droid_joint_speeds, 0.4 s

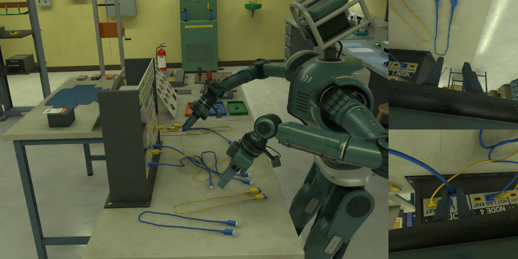R joints 69 67 -82 111 53 -44 36, 547 -266 978, 66 23 -71, -34 94 -1, 13. L joints 128 97 -122 127 -101 63 -161, 421 370 1059, 56 -14 -82, 26 97 1, 37. Torso joints 442. Base. Camera 481 1387 1615, 2 -93 -37, -100 0 -3

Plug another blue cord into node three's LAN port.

[-0.02, -0.49, 0.11, -0.32, -0.50, -0.57, 0.79, 1.00, 0.00, 0.00, 0.00, 0.00, 0.00, 0.00, 0.00, 0.66, 0.000, 0.000, 0.000, 0.000]
